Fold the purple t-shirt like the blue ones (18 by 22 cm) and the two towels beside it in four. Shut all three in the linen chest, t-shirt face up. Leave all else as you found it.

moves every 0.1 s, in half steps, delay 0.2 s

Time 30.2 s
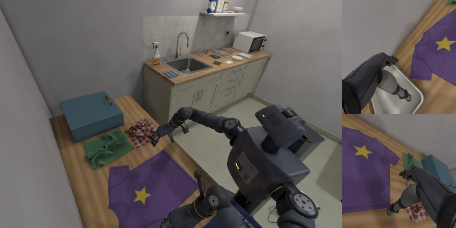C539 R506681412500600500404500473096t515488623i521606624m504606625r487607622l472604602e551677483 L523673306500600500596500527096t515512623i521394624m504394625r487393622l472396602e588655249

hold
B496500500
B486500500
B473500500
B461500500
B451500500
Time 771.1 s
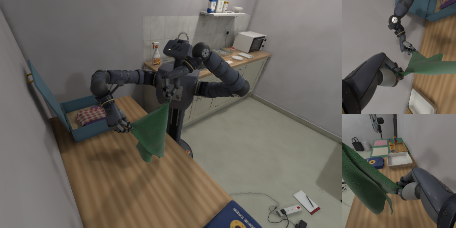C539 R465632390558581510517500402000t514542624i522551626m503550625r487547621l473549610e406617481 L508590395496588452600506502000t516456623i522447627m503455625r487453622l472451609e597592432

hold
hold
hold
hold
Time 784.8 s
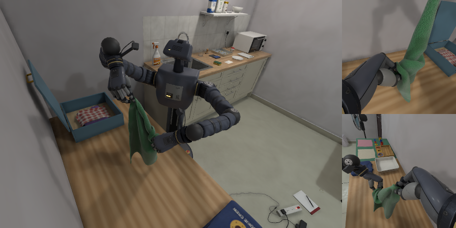C539 R469594392542591499498500400000t514543624i522552626m503550625r487547621l473549610e421590481 L495648386465575556585500553000t516456623i522447627m503455625r487453622l472451609e594629419

hold
hold
hold
hold
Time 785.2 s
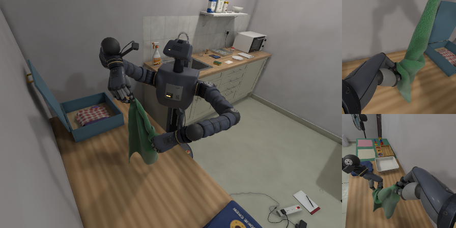C539 R469594392542591499498500400000t514543624i522552626m503550625r487547621l473549610e421590481 L495648386465575556585500553000t516456623i522447627m503455625r487453622l472451609e594629419

hold
hold
hold
hold
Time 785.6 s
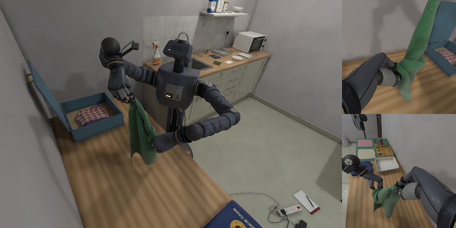C539 R469594392542591499498500400000t514543624i522552626m503550625r487547621l473549610e421590481 L495648386465575556585500553000t516456623i522447627m503455625r487453622l472451609e594629419

hold
hold
hold
hold
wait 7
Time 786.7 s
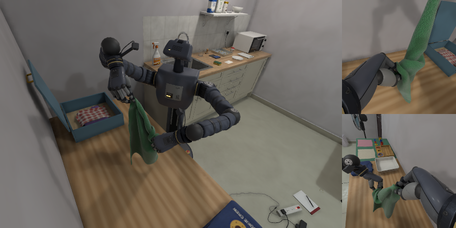C539 R469594392542591499498500400000t514543624i522552626m503550625r487547621l473549610e421590481 L495648386465575556585500553000t516456623i522447627m503455625r487453622l472451609e594629419

hold
L502498499t505463477i496528486m502509494r500499500
L502494496t503479489i498514494m501498498r500492501l499493501
L505490493t500506499i499494499m500484501r499481501l499482501
L506488492501500502500t499522501i499482499m500475501r499478500l500478501
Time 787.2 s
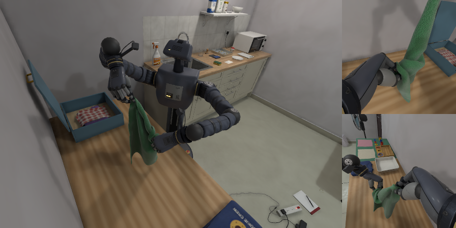C539 R469594392542591499498500400000t514543624i522552626m503550625r487547621l473549610e421590481 L495648385465575556585500553000t516456623i522447627m503455625r487453622l472451609e594629419

L508488491504498502500t499527502i498482498m501477501r501485500l501485500
L509492489504494502500t499523502i498485499m501482500r501490499l501492499
L511492488503492503500t500508501i499495500m500493500l501495499
L512492490504490505500m500498500
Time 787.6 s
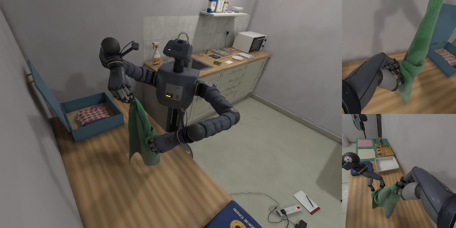C539 R469594392542591499498500400000t514543624i522552626m503550625r487547621l473549610e421590481 L497645383463573557584500554031t515476624i521429625m504431625r487431622l472429610e594628419

L512494490505490503500t500498500
L511494488505492503500
L511494488504492505500m500501500
L512494490504492505500
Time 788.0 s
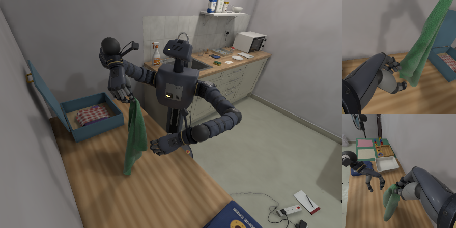C539 R469594392542591499498500400000t514543624i522552626m503550625r487547621l473549610e421590481 L499644381458571557581500559038t515480625i520427626m504426625r487427621l472425609e597629419

L512496490505492503500
L512496490505492503500
L512496490504492505500
L512498490503492503500e514496504
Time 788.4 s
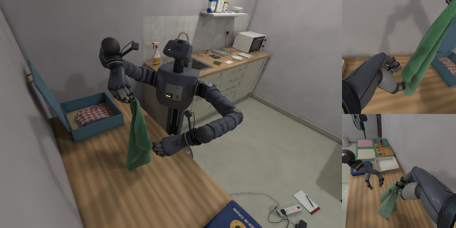C539 R469594392542591499498500400000t514543624i522552626m503550625r487547621l473549610e421590481 L501642378452567557576500565037t515479625i520427626m504427625r487427621l472425609e599630420

L513498491504494502500
L513498491505494503500
L512500490504494505500
L511500491503494503500
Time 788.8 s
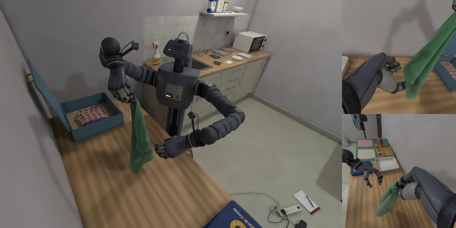C539 R469594392542591499498500400000t514543624i522552626m503550625r487547621l473549610e420590481 L504641376447564556573500569037t515479625i520427626m504427625r487427621l472425609e602630421

L508498493
L506498498500498500500
hold
hold
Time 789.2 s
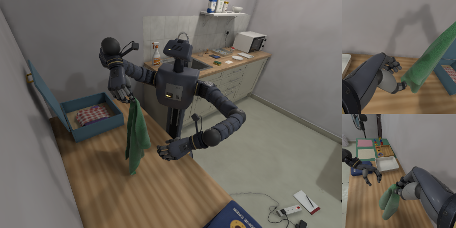C539 R469594392542591499498500400000t514543624i522552626m503550625r487547621l473549610e420590481 L506641374444562555570500571037t515479625i520427626m504427625r487427621l472425609e604630421

hold
hold
hold
hold
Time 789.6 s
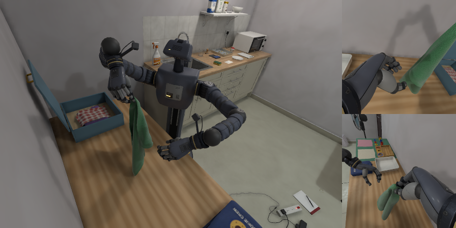C539 R469594392542591499498500400000t514543624i522552626m503550625r487547621l473549610e420590481 L506641374444562555570500572037t515479625i520427626m504427625r487427621l472425609e604630421

hold
hold
hold
hold
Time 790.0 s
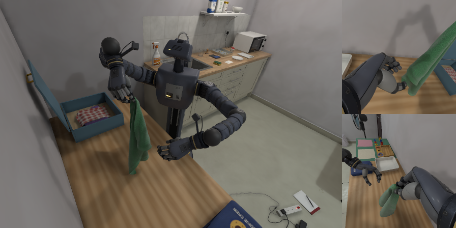C539 R469594392542591499498500400000t514543624i522552626m503550625r487547621l473549610e421590481 L506641374444562555570500572037t515479625i520427626m504427625r487427621l472425609e604630421

hold
hold
hold
hold
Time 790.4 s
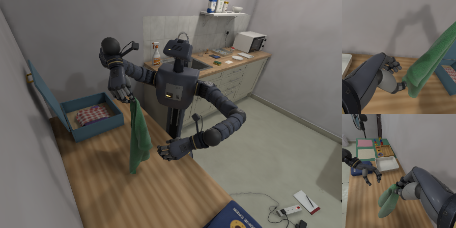C539 R469594392542591499498500400000t514543624i522552626m503550625r487547621l473549610e421590481 L506641374444562555570500572037t515479625i520427626m504427625r487427621l472425609e604630421

hold
hold
hold
L500500500
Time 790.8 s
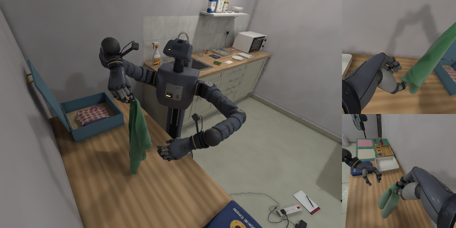C539 R469594392542591499498500400000t514543624i522552626m503550625r487547621l473549610e421590481 L506641374444562555570500572037t515479625i520427626m504427625r487427621l472425609e604630421

hold
hold
hold
hold
